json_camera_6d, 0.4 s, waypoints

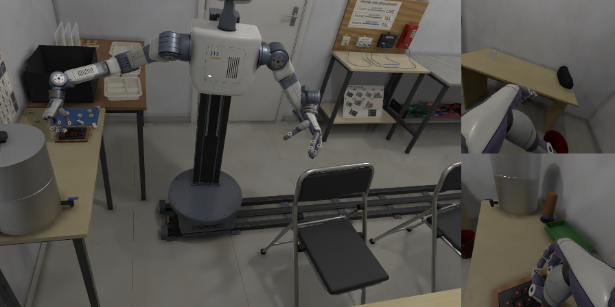R -729 -100 1426, 33 86 39, -45 51 -73, 5, tips 17 33 107, 18 60 108, 6 45 63, -10 42 56, -22 42 51. L 248 -32 1191, -67 73 -14, -65 -48 59, 96, tips 15 12 123, 21 -106 124, 4 -106 125, -13 -107 122, -28 -104 102. Base. Camera 955, 13 -77 -62
{"right": {"position": [-0.729, -0.100, 1.426], "rotation": [0.829, -0.060, -0.556, -0.454, 0.507, -0.733], "gripper": 0.005, "thumb": [0.017, 0.033, 0.107], "index": [0.018, 0.060, 0.108], "middle": [0.006, 0.045, 0.063], "ring": [-0.010, 0.042, 0.056], "little": [-0.022, 0.042, 0.051]}, "left": {"position": [0.248, -0.032, 1.191], "rotation": [-0.358, -0.487, -0.797, -0.650, -0.483, 0.587], "gripper": 0.096, "thumb": [0.015, 0.012, 0.123], "index": [0.021, -0.106, 0.124], "middle": [0.004, -0.106, 0.125], "ring": [-0.013, -0.107, 0.122], "little": [-0.028, -0.104, 0.102]}, "base": [0.000, 0.000, 0.000]}

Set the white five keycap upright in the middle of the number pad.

{"right": {"position": [-0.716, -0.108, 1.459], "rotation": [0.923, -0.334, -0.191, 0.064, 0.623, -0.779], "gripper": 0.000, "thumb": [0.017, 0.039, 0.103], "index": [0.019, 0.054, 0.105], "middle": [0.006, 0.045, 0.063], "ring": [-0.010, 0.042, 0.056], "little": [-0.021, 0.041, 0.051]}, "left": {"position": [0.247, -0.032, 1.191], "rotation": [-0.358, -0.487, -0.797, -0.650, -0.482, 0.587], "gripper": 0.096, "thumb": [0.015, 0.012, 0.123], "index": [0.021, -0.106, 0.124], "middle": [0.004, -0.106, 0.125], "ring": [-0.013, -0.107, 0.122], "little": [-0.028, -0.104, 0.102]}, "base": [0.000, 0.000, 0.000]}
